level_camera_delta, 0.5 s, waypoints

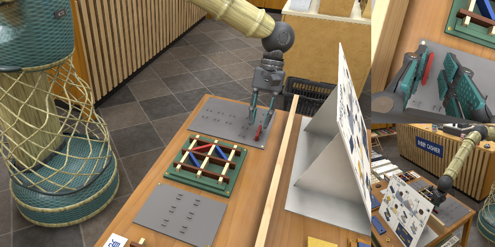R 223 512 738, -14 93 -34, -93 0 37, 28. Camera 575, 1 58 81, 100 -2 0

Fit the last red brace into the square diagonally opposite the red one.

R503500502499502499500
